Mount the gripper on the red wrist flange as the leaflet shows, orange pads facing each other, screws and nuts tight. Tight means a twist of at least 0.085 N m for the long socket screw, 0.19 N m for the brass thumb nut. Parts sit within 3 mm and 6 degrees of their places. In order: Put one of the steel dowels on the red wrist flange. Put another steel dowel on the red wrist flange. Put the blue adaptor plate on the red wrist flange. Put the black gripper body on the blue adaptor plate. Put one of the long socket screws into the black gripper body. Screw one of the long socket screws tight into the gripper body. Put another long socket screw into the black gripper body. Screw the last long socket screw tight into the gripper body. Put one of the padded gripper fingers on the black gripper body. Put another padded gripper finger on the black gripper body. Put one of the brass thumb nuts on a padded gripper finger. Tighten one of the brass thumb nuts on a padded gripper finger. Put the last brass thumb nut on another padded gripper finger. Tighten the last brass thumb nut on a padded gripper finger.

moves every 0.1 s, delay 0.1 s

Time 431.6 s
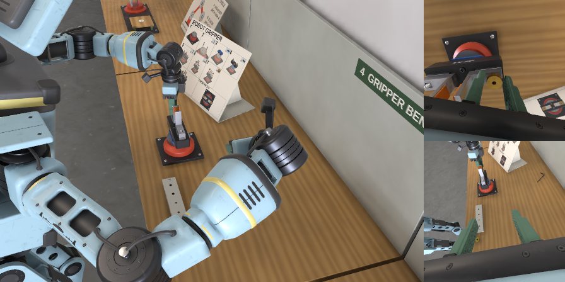C539 R519643424479558579596499527060e471631337 L467700543500600500506500600032e391644560

L501499500500496500500
L501500500500477500500
L500500500500456500500
L500500500500448500500
L500500500500446500500
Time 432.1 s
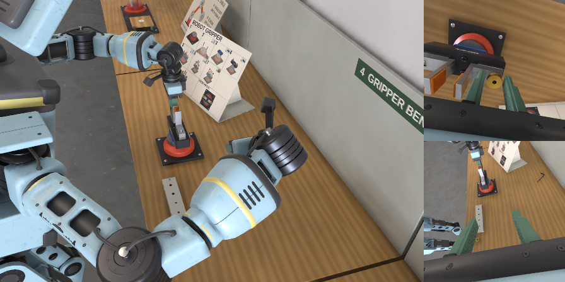C539 R519643424479558579596499527060e471631337 L467700544500600500453500588032e391645560

L500500500500445500500
L500500500500446500500
L500500500500446500500e500507499
L500500500500446500500
L500500500500446500500
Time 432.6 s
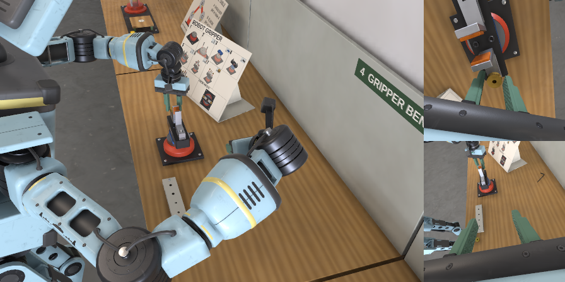C539 R519643424479558579596499527060e471631337 L467700543500600500401500514032e391647559

L500499500500446500500
L500500500500446500500
L500500500500445500500
L500501500500445501500
L500500500500445500500
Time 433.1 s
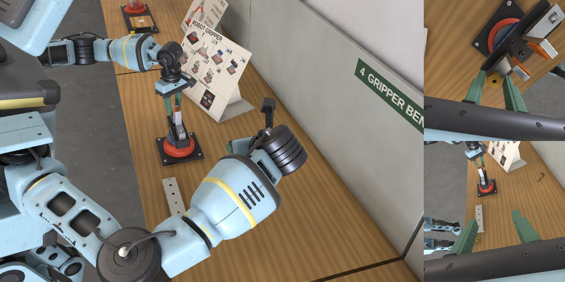C539 R519643424479558579596499527060e471631337 L467700544500600500438500422032e391650559

L500500500500446500500
L500500500500446500500
L500500500500446500500
L501500500500446500500
L501500500500446500500
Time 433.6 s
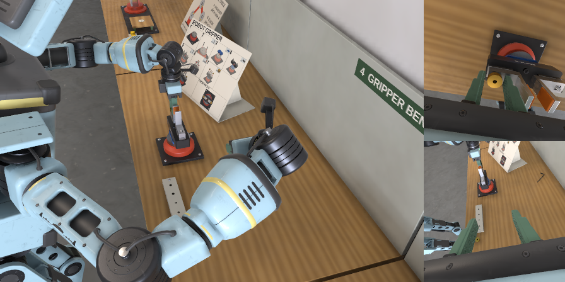C539 R519643424479558579596499527060e471631337 L467700544500600500546500411032e391653558

L500500500500446501500e501510496
L499500500500445501500
L500500500500446500500
L501499500501445500500
L500500500500445500500
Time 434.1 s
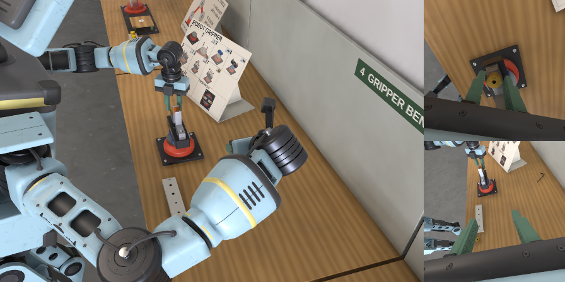C539 R519643424479558579596499527060e471632337 L467700544500600500599500484032e392657556

L500500500500445500500
L500500500500446500500
L500500500500446500500
L500501500500449500500
L500500500500468500500
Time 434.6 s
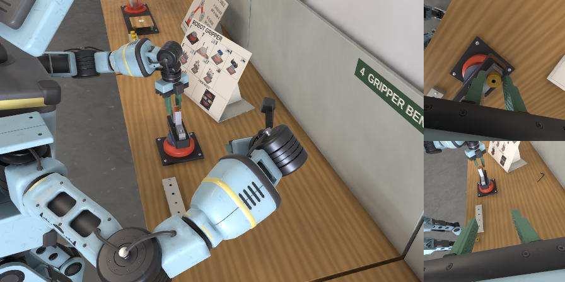C539 R519643424479558579596499527060e471632337 L467700544500600500564500577032e392661554

hold
hold
L500501500500500500468
hold
L500500500
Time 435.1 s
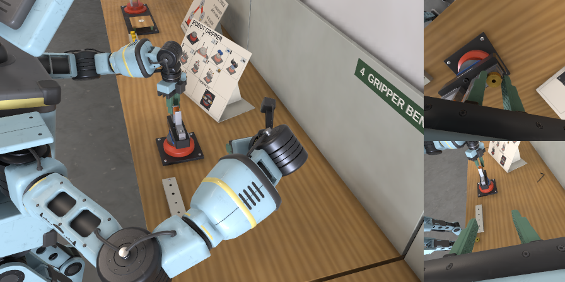C539 R519643424479558579596499527060e471632337 L467700543500600500549500587025e392662553

hold
L501500501500504500500
L501500501500523500500
L501500501500544500500
L500500501500553500500
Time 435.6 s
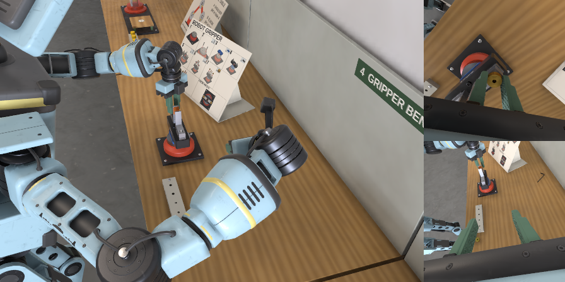C539 R519643424479558579596499527060e471632337 L467700543500600500575500566024e392660554

L500500501500555500500
L500501501500556500500
L500501501500555500500
L500501501500555500500
L500501501500555500500
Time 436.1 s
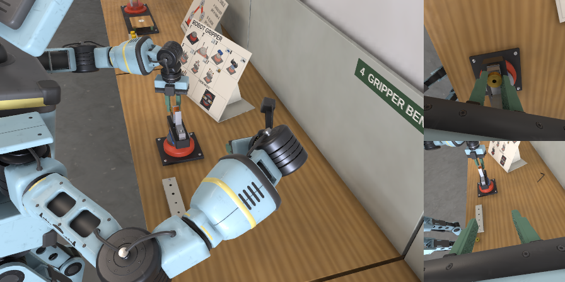C539 R519643424479558579596499527060e471632337 L467700543500600500597500478024e392657556

L500501501500554500500
L500501501500554500500
L500501501500554500500
L500501500500554500500
L500501500500555500500
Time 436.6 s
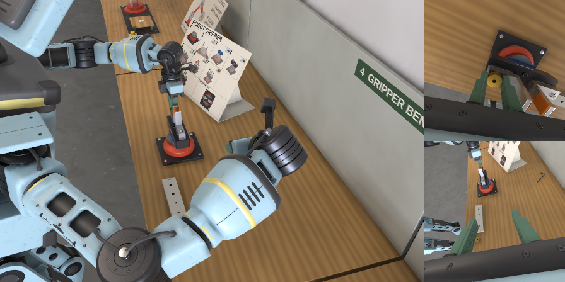C539 R519643424479558579596499527060e471632337 L467700543499600500530500405024e392653558

L500501500500554500500
L500501500500554499500
L500501500500555500500
L500501500500555500500
L500501500500554500500
